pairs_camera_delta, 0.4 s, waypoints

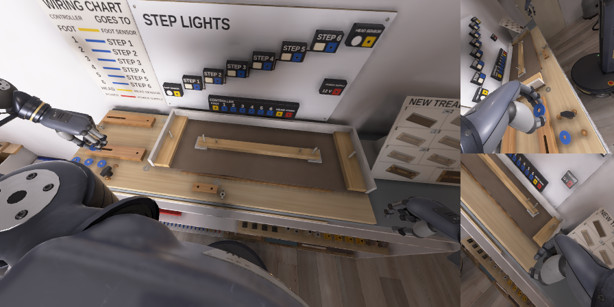R 434 182 453, 0 56 83, -12 -82 55, 8, tips 15 30 125, 15 63 126, 6 43 74, -10 40 66, -21 39 59. L -447 -24 554, 0 56 83, -100 3 -2, 23, tips 15 -27 124, 24 -65 125, 6 -67 125, -10 -42 56, -22 -42 51. Base. Head 26 56. Camera 1470, 0 -56 -83

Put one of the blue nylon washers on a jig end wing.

R: position x=+0 y=+0 z=+0 rotation rx=+0.0 ry=+0.1 rz=+0.1 grip=+1 thumb thumb_x=+0 thumb_y=+0 thumb_z=+0 index index_x=+0 index_y=+0 index_z=+0 middle middle_x=+0 middle_y=+0 middle_z=+0 ring ring_x=+0 ring_y=+0 ring_z=+0 little little_x=+0 little_y=+0 little_z=+0 | L: position x=+1 y=-1 z=+0 grip=-14 thumb thumb_x=+1 thumb_y=-10 thumb_z=-3 index index_x=-1 index_y=+5 index_z=-1 middle middle_x=+0 middle_y=+5 middle_z=-2 ring ring_x=+0 ring_y=+0 ring_z=+0 little little_x=+1 little_y=+1 little_z=+1 | base forward=+0 left=+0 turn_left=-4.0 | head pan=-0.2 tilt=+0.0
